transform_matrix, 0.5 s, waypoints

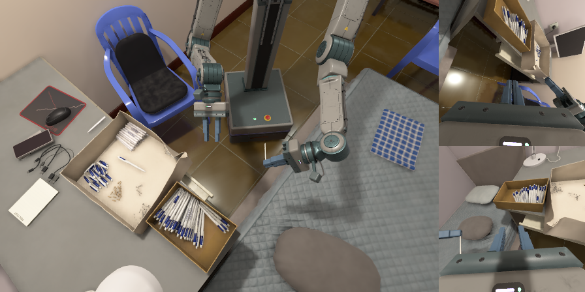R 628 -348 167, 81 -7 -58, -26 -93 -25, 28. L 726 -166 139, -3 -82 -57, -38 -52 77, 2. Camera 960 -342 850, -40 2 -92, 8 100 -1
right matrix: 0.523 -0.258 0.812 0.628 -0.356 -0.932 -0.067 -0.348 0.774 -0.254 -0.579 0.167; gripper: 0.028
left matrix: 0.924 -0.380 -0.028 0.726 -0.237 -0.516 -0.823 -0.166 0.299 0.768 -0.567 0.139; gripper: 0.002

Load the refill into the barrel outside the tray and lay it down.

right matrix: 0.435 -0.569 0.698 0.577 -0.395 -0.817 -0.420 -0.552 0.809 -0.093 -0.580 0.175
left matrix: 0.507 -0.862 -0.012 0.716 -0.500 -0.283 -0.819 -0.143 0.702 0.421 -0.574 0.170; gripper: 0.000
